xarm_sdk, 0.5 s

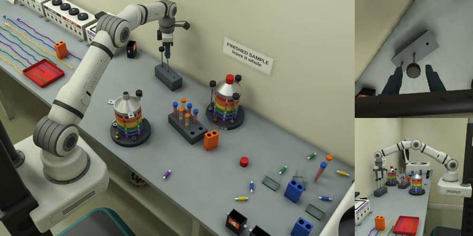R 733 232 178, 0 1 -100, -62 -79 -1, 44. Base. Camera -170 -842 1203, 46 51 -72, 75 -67 0
arm.set_servo_cartesian([732.5, 232.1, 177.7, -179.6, 0.2, -38.1])
arm.set_gripper_position(340)
base.move(0.0, 0.0, 0.0)

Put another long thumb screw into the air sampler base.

arm.set_servo_cartesian([733.0, 232.5, 172.5, -179.8, 0.2, -38.1])
arm.set_gripper_position(0)
base.move(0.1, 0.0, 0.0)
